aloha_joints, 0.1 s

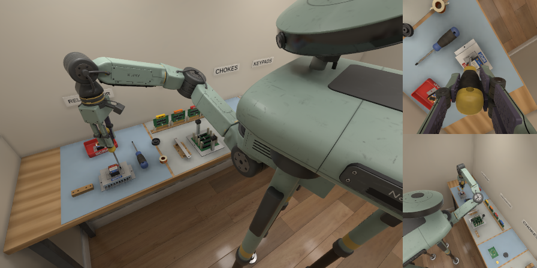R joints 13 107 -71 92 -72 108 -135, 631 290 205, 0 0 -100, -64 77 0, 31. Torso joints 593. Base. Camera 66 419 637, 53 -56 -64, -71 -70 3
[0.226, 1.869, -1.231, 1.602, -1.250, 1.887, -2.362, 0.25, 0.593, 0.000, 0.000, 0.000]

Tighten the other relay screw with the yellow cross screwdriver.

[0.241, 1.902, -1.268, 1.605, -1.218, 1.849, -1.984, 0.00, 0.593, 0.000, 0.000, 0.000]
